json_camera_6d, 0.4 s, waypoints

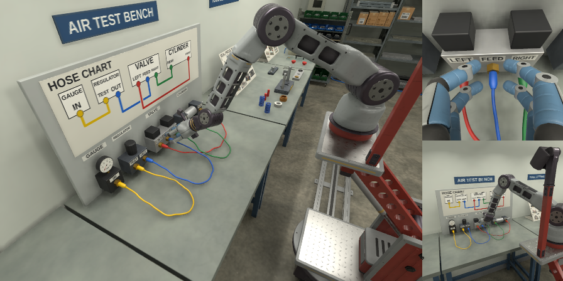R -177 -26 1051, -70 26 67, 48 -53 70, 31, tips 19 -24 147, 18 23 147, -18 24 147, -18 -24 147. Camera 1556, 0 -80 -60
{"arm": {"position": [-0.177, -0.026, 1.051], "rotation": [-0.533, -0.809, -0.248, 0.476, -0.530, 0.702], "gripper": 0.031, "thumb": [0.019, -0.024, 0.147], "index": [0.018, 0.023, 0.147], "middle": [-0.018, 0.024, 0.147], "ring": [-0.018, -0.024, 0.147]}}

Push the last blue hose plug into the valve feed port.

{"arm": {"position": [-0.127, -0.060, 0.992], "rotation": [-0.576, -0.791, -0.206, 0.475, -0.529, 0.703], "gripper": 0.062, "thumb": [0.019, -0.040, 0.147], "index": [0.018, 0.040, 0.147], "middle": [-0.018, 0.040, 0.147], "ring": [-0.018, -0.040, 0.147]}}
